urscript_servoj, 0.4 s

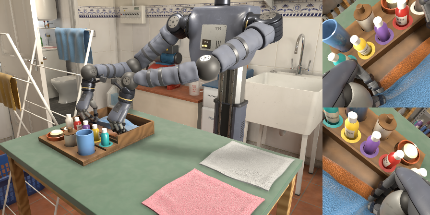R joints 24 43 -17 82 53 -80 4, 521 -375 50, -36 10 -93, 93 11 -35, 0, tips 16 35 123, 21 47 125, 4 49 122, -12 47 121, -28 49 109. L joints 64 -16 -89 48 55 -65 66, 514 -202 47, -37 -10 -93, -93 13 35, 3, tips 16 -32 125, 21 -50 125, 8 -51 125, -13 -47 122, -28 -49 110. Torso joints 810. Base. Camera 1237 634 507, -73 -61 -32, -64 77 -1
servoj([0.4187, 0.7499, -0.3020, 1.4365, 0.9196, -1.3927, 0.0750]) # right
rq_move(255) # right
set_thumb([0.016, 0.035, 0.123]) # right
set_index([0.021, 0.047, 0.125]) # right
set_middle([0.004, 0.049, 0.122]) # right
set_ring([-0.012, 0.047, 0.121]) # right
set_little([-0.028, 0.049, 0.109]) # right
servoj([1.1203, -0.2768, -1.5532, 0.8442, 0.9522, -1.1428, 1.1436]) # left
rq_move(248) # left
set_thumb([0.016, -0.032, 0.125]) # left
set_index([0.021, -0.050, 0.125]) # left
set_middle([0.008, -0.051, 0.125]) # left
set_ring([-0.013, -0.047, 0.122]) # left
set_little([-0.028, -0.049, 0.110]) # left
set_torso([0.810])
set_base([0.000, 0.000, 0.0000])

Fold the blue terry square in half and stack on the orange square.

servoj([0.4338, 0.7425, -0.3073, 1.4166, 0.9166, -1.3917, 0.0664]) # right
set_thumb([0.019, 0.067, 0.107]) # right
set_index([0.018, 0.027, 0.114]) # right
set_middle([0.004, 0.044, 0.120]) # right
set_little([-0.027, 0.048, 0.109]) # right
servoj([1.1216, -0.2896, -1.5459, 0.8056, 0.9597, -1.1335, 1.1166]) # left
rq_move(254) # left
set_thumb([0.020, -0.072, 0.105]) # left
set_index([0.019, -0.026, 0.114]) # left
set_middle([0.005, -0.038, 0.119]) # left
set_ring([-0.013, -0.048, 0.122]) # left
set_base([0.000, 0.000, 0.0002])
